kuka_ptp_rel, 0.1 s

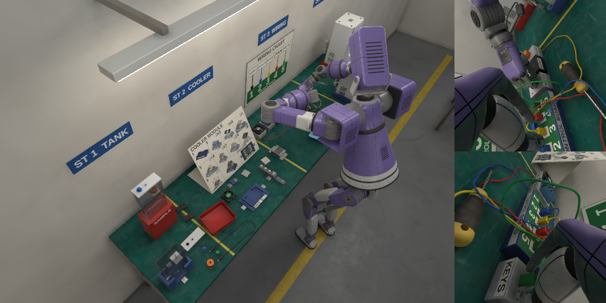R joints 100 37 -113 58 -24 42 55, 599 -173 58, 39 12 -91, -15 99 6, 13, tips 15 27 124, 16 66 125, 7 44 72, -10 41 64. L joints 100 29 -99 123 28 -70 37, 453 -19 166, 41 24 -88, -50 87 0, 9, tips 16 -29 125, 15 -64 126, 7 -44 74, -10 -41 66. Torso joints 464. Base. Camera -485 1110 1454, 53 -34 -78, -55 -83 -1

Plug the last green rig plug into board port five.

R: PTP_REL {A1 0.02, A2 0.05, A3 -0.03, A4 0.13, A5 -0.02, A6 -0.08, A7 0.02}
R: GRIP(13.6)
R: SET_thumb({thumb_x -0.3, thumb_y 1.2, thumb_z -0.3})
R: SET_middle({middle_x 0.0, middle_y 0.5, middle_z 1.6})
L: PTP_REL {A1 -0.02, A2 0.02, A3 -0.01, A4 0.06, A5 -0.04, A6 -0.04, A7 0.03}
L: GRIP(9.0)
